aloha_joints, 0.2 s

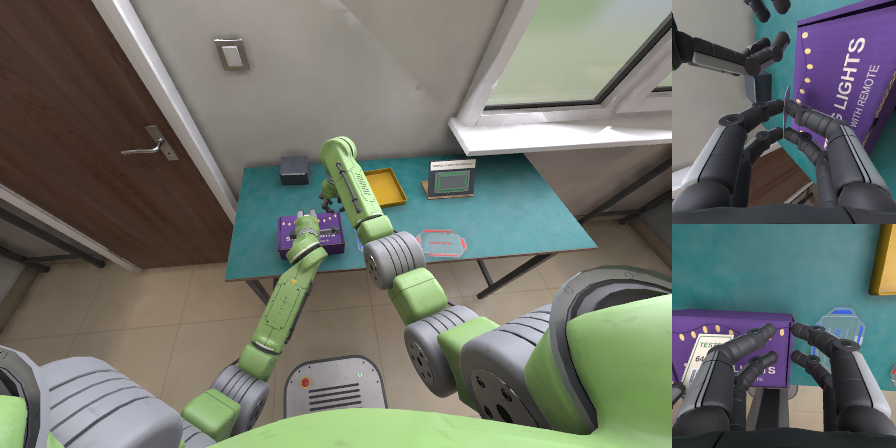R joints -13 18 51 32 37 -116 138, 631 -75 138, 12 1 -99, 7 -100 0, 16, tips 19 -16 146, 18 16 146, -18 16 147, -18 -16 146. L joints -31 -14 26 98 -9 -73 54, 572 26 154, 82 0 -57, -57 0 -82, 0, tips 18 6 146, 18 -6 146, -18 -6 146, -18 7 146. Torso joints 744. Base. Camera 109 -10 799, 56 -7 -83, -12 -99 0
[-0.548, -0.241, 0.451, 1.709, -0.151, -1.281, 0.942, 0.00, 0.018, 0.006, 0.146, 0.018, -0.006, 0.146, -0.018, -0.006, 0.146, -0.018, 0.007, 0.146, -0.232, 0.320, 0.892, 0.560, 0.650, -2.020, 2.404, 0.13, 0.019, -0.016, 0.146, 0.018, 0.016, 0.146, -0.018, 0.016, 0.147, -0.018, -0.016, 0.146, 0.744, 0.000, 0.000, 0.000]

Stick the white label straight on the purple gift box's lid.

[-0.554, -0.253, 0.454, 1.723, -0.155, -1.286, 0.948, 0.00, 0.018, 0.004, 0.145, 0.018, 0.000, 0.143, -0.018, -0.001, 0.144, -0.018, 0.003, 0.144, -0.235, 0.297, 0.915, 0.571, 0.656, -2.032, 2.412, 0.13, 0.019, -0.016, 0.146, 0.018, 0.016, 0.146, -0.018, 0.016, 0.147, -0.018, -0.016, 0.146, 0.744, 0.001, 0.000, 0.000]
